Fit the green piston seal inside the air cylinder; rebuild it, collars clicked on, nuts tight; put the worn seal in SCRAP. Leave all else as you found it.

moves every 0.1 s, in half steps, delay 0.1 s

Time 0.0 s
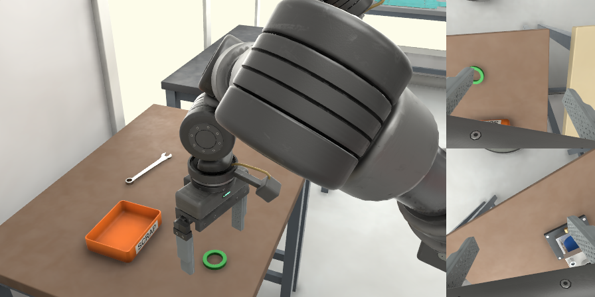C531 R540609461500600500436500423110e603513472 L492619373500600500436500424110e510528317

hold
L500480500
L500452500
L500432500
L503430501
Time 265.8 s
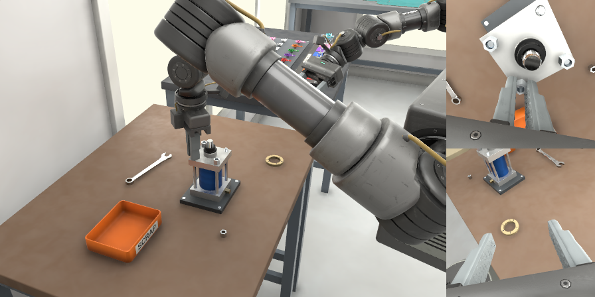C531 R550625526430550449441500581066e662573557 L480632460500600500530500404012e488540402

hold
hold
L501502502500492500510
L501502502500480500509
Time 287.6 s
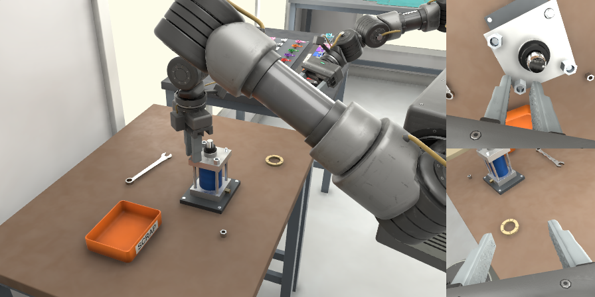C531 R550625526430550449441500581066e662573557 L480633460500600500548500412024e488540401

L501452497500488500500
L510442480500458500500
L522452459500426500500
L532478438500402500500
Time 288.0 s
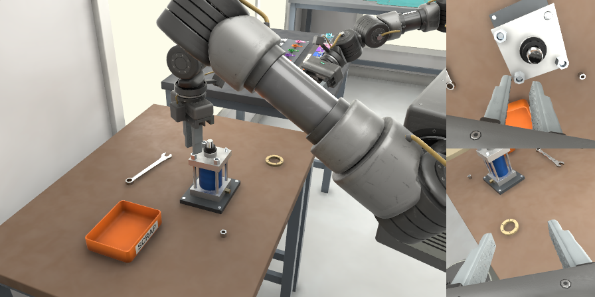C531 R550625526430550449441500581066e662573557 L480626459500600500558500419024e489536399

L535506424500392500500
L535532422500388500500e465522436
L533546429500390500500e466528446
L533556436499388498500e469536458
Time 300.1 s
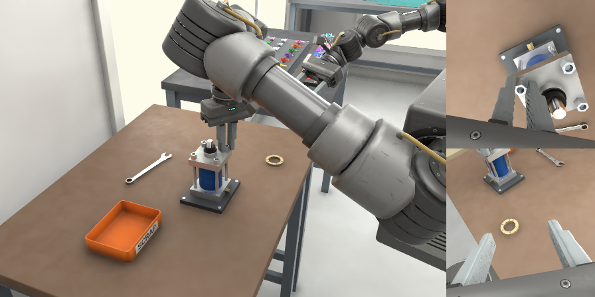C531 R550625526430550449441500581066e662573557 L499632468500600500411499454012e489546409

hold
hold
L500500500500536500500e506488500
L500500500500574500500
L500500500500602500500
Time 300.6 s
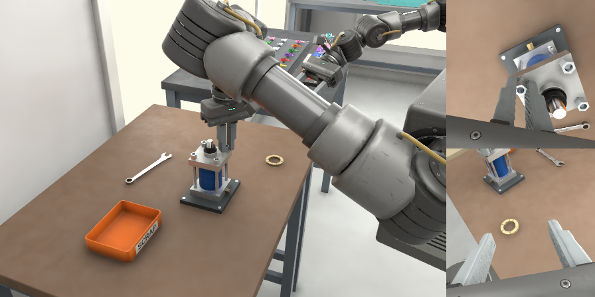C531 R550625526430550449441500581066e662573557 L499632468500600500408500461012e489545409

L500500500500612500500e515478501
L500500500500616500500
L502500499500616500500
L502500499500616500500e518478502
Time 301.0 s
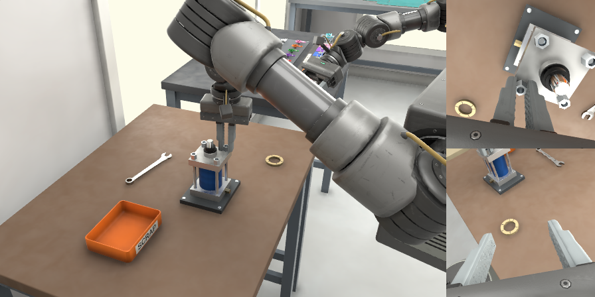C531 R550625526430550449441500581066e662573557 L499632468500600500406500535012e492541409

L502500499500618500500
L502500499500618500500
L502500499500620500500
L502500499500618500500
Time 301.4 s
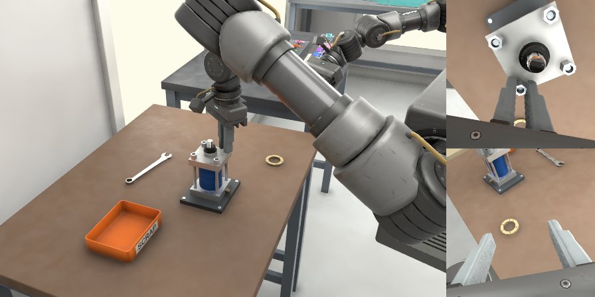C531 R550625526430550449441500581066e662573557 L498632468500600500462500592012e495537409

L502500499500618500500
L504500499500616500500e503498501
L504500499500618500500
L503500497500618500500e496504501
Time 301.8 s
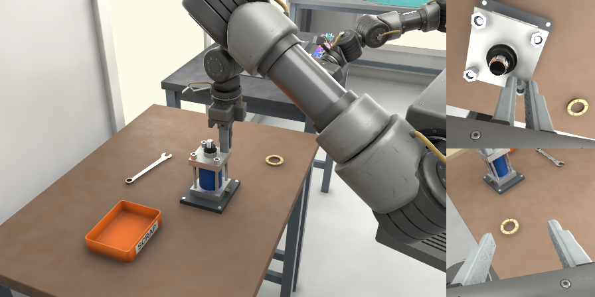C531 R550625526430550449441500581066e662573557 L498632468500600500542500591012e497535410

L503500497500618500500e496502501
L503500497500618500500e496504499
L501500497498618501500
L501500497498618501500e500502500
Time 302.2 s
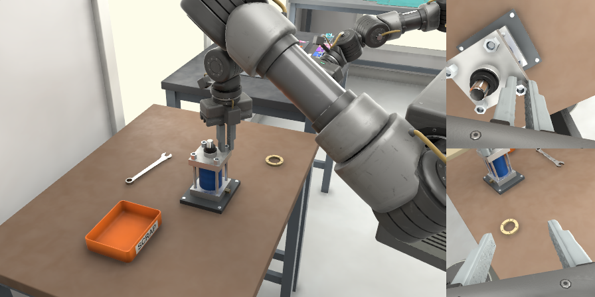C531 R550625526430550449441500581066e662573557 L499632468500600501595500530012e497535410

L501500497500618500500
L501500497500618500500e496504499
L501500496500618500500
L501500496500618500500e496504499
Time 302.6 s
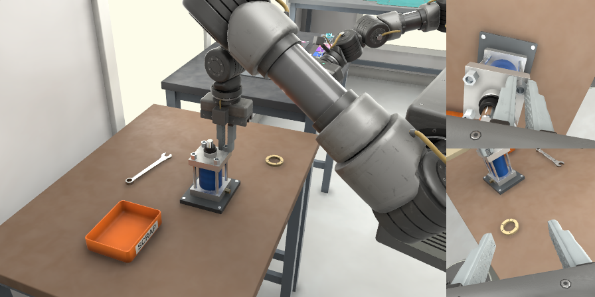C531 R550625526430550449441500581066e662573557 L499632468500600500586500450012e498534410

L499500498498614501500
L499500498498610501500e505496502
L499500498500598500500
L499500498500562500500
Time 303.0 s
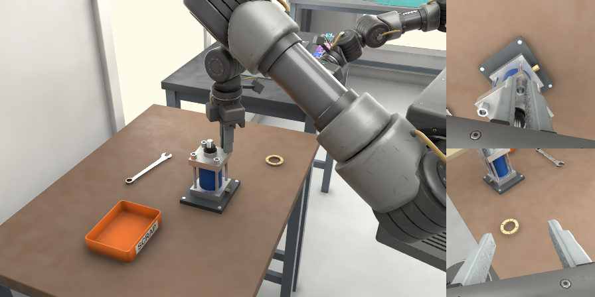C531 R550625526430550449441500581066e662573557 L499632468500600500523500403012e498534410

hold
hold
hold
L499500498500492500510
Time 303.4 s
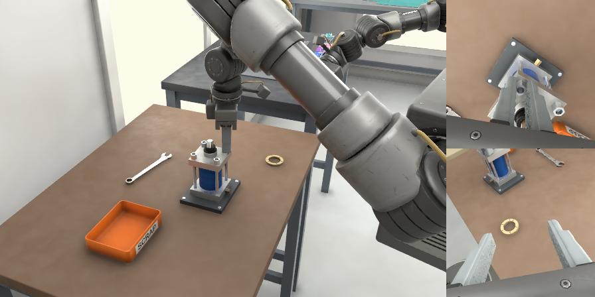C531 R550625526430550449441500581066e662573557 L499632468500600500495500400012e499533410

L499500498500482500509
L499500498500452500500
L500500500500420500500
L500500500500394500500
